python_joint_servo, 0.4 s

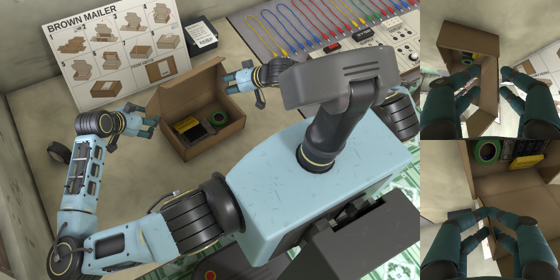R joints 31 48 -50 129 28 -67 -29, 489 -102 165, 64 31 -70, -18 95 26, 0, tips 18 -7 129, 19 3 127, -19 6 129, -19 -7 129. L joints 20 55 -25 112 85 -64 -126, 480 170 163, 28 -64 -72, 91 41 -1, 30, tips 18 23 131, 19 -23 131, -19 -23 131, -19 23 131. Torso joints 758. Base. Camera -136 338 1098, 43 -27 -86, -48 -88 3
right.servo_j([0.547, 0.845, -0.879, 2.248, 0.495, -1.170, -0.508])
right.gripper.move(0.000)
right.move_thumb(0.018, -0.007, 0.129)
right.move_index(0.019, 0.003, 0.127)
right.move_middle(-0.019, 0.006, 0.129)
right.move_ring(-0.019, -0.007, 0.129)
left.servo_j([0.348, 0.966, -0.436, 1.963, 1.478, -1.116, -2.197])
left.gripper.move(0.030)
left.move_thumb(0.018, 0.023, 0.131)
left.move_index(0.019, -0.023, 0.131)
left.move_middle(-0.019, -0.023, 0.131)
left.move_ring(-0.019, 0.023, 0.131)
torso.move(0.758)
base.move(0.000, 0.000, 0.000)

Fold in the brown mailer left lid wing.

right.servo_j([0.547, 0.846, -0.876, 2.249, 0.500, -1.170, -0.506])
right.move_thumb(0.018, 0.007, 0.121)
right.move_index(0.019, -0.016, 0.115)
right.move_middle(-0.019, -0.018, 0.113)
right.move_ring(-0.019, 0.017, 0.115)
left.servo_j([0.403, 0.943, -0.454, 1.905, 1.520, -1.184, -2.296])
